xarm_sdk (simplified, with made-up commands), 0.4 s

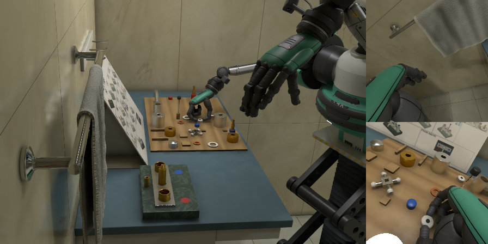R 269 -553 9, 8 32 -95, 96 -26 -1, 9, tips 18 29 107, 18 63 109, 6 44 67, -10 40 60, -21 40 54. L 560 206 402, 0 0 -100, -100 0 0, 96, tips 15 12 123, 21 -106 124, 4 -106 125, -13 -107 122, -28 -104 102. Base. Camera 1053 780 669, -43 -81 -39, -89 45 5
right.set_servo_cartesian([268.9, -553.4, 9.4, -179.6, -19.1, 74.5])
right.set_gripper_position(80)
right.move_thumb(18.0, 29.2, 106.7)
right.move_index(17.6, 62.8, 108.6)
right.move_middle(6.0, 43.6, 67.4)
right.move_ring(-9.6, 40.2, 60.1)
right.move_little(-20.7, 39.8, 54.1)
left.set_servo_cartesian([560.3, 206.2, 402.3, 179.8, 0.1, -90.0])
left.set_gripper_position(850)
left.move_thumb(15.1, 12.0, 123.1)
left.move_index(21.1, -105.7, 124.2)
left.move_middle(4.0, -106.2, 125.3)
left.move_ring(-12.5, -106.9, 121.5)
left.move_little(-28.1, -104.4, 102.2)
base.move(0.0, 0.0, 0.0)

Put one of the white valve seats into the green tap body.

right.set_servo_cartesian([268.9, -553.5, 23.2, -179.6, -19.1, 74.5])
right.set_gripper_position(0)
right.move_thumb(18.1, 36.3, 102.7)
right.move_index(19.6, 52.8, 103.6)
right.move_middle(6.2, 43.7, 63.0)
right.move_ring(-9.6, 41.2, 57.1)
right.move_little(-21.0, 40.7, 51.6)
left.set_servo_cartesian([560.4, 206.0, 402.2, 179.8, 0.1, -90.0])
base.move(0.0, -0.1, 0.0)
